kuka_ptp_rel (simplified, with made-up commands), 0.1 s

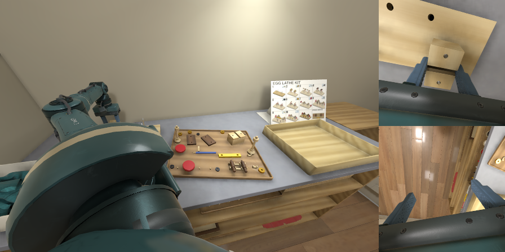R joints 126 22 -104 78 -58 97 -126, 479 -95 334, 0 0 -100, 0 100 0, 110. L joints 94 111 -97 40 91 -87 -3, 35 815 94, 0 -1 -100, -93 37 0, 52. Torso joints 371. Base. Head 57 34. Camera 77 75 497, 45 69 -57, 84 -54 0

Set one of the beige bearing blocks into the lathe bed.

L: PTP_REL {A1 0.33, A2 -0.16, A3 -0.61, A4 -0.27, A5 0.16, A6 0.26, A7 -0.10}
L: GRIP(41.9)
